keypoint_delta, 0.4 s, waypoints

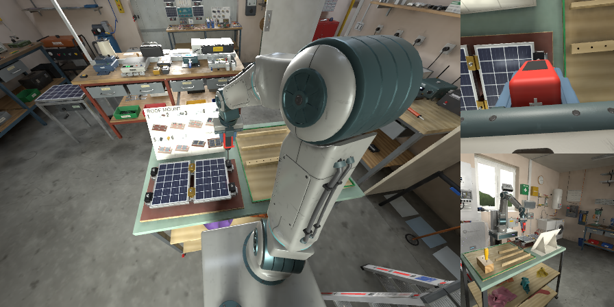R -11 471 491, -3 98 22, 99 0 16, 42. Base. Camera 738, 0 76 65, 100 0 0

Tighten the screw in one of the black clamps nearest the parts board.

R501506503510500499490500495 B500500500
